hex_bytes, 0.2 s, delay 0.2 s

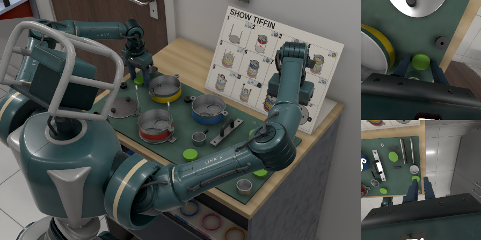R 243 978 1057, 1 100 0, 87 -1 -49, 16. L -213 1152 1475, 0 100 0, -78 0 63, 54. Base. Camera 1177, -4 68 73, 100 6 0

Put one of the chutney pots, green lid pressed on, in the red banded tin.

800800800800800800DBC800800800800800800B61800800800
